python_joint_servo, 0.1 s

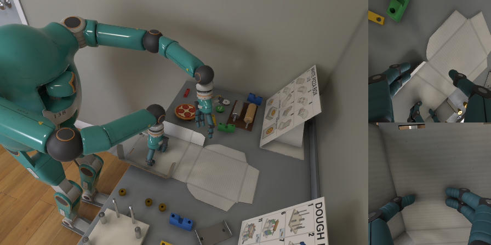R joints 92 22 -76 70 79 -81 -21, 515 29 7, 1 2 -100, 5 100 2, 55, tips 0 -36 133, 12 36 135, -12 37 135. L joints 94 45 -71 58 -90 73 -18, 669 174 99, 19 -17 -97, 62 -75 25, 77, tips 0 48 145, 12 -46 147, -12 -47 146. Torso joints 451. Base. Camera 790 -546 798, -21 70 -68, 94 34 7
right.servo_j([1.601, 0.392, -1.318, 1.224, 1.382, -1.419, -0.360])
right.gripper.move(0.055)
right.move_thumb(0.000, -0.036, 0.133)
right.move_index(0.012, 0.036, 0.135)
right.move_middle(-0.012, 0.037, 0.135)
left.servo_j([1.637, 0.784, -1.235, 1.006, -1.566, 1.268, -0.317])
left.gripper.move(0.077)
left.move_thumb(0.000, 0.048, 0.145)
left.move_index(0.012, -0.046, 0.147)
left.move_middle(-0.012, -0.047, 0.146)
torso.move(0.451)
base.move(0.000, 0.000, 0.000)

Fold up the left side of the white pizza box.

right.servo_j([1.592, 0.386, -1.326, 1.214, 1.376, -1.411, -0.363])
right.gripper.move(0.064)
right.move_thumb(0.000, -0.042, 0.137)
right.move_index(0.012, 0.041, 0.137)
right.move_middle(-0.012, 0.036, 0.136)
left.servo_j([1.633, 0.700, -1.250, 0.867, -1.590, 1.231, -0.317])
left.gripper.move(0.080)
left.move_thumb(0.000, 0.049, 0.146)
left.move_index(0.012, -0.048, 0.147)
left.move_middle(-0.012, -0.048, 0.147)
torso.move(0.450)
